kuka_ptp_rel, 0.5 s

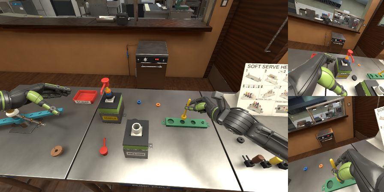R joints 51 55 -63 117 30 -46 109, 531 -121 1001, 26 72 -64, 94 -35 -1, 0, tips 15 38 124, 16 58 125, 7 45 65, -10 42 58, -21 41 53. L joints 89 116 -87 125 118 -36 32, 363 374 1116, 25 -73 -64, -95 -33 0, 96, tips 15 12 123, 21 -106 124, 4 -106 125, -13 -107 122, -28 -104 102. Torso joints 462. Base. Head 11 43. Camera 103 16 1437, 72 13 -68, 18 -98 0

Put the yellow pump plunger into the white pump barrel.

R: PTP_REL {A1 13.24, A2 -3.91, A3 -0.18, A4 7.29, A5 21.32, A6 -5.41, A7 -12.52}
R: SET_thumb({thumb_x 0.6, thumb_y 1.9, thumb_z -0.4})
R: SET_index({index_x 0.5, index_y -1.9, index_z -0.4})
R: SET_ring({ring_x -0.3, ring_y 1.1, ring_z -0.8})
R: SET_little({little_x -0.8, little_y 0.8, little_z -1.3})
L: PTP_REL {A1 -0.01, A2 -0.02, A3 0.12, A4 -0.01, A5 -0.01, A6 -0.08, A7 0.10}
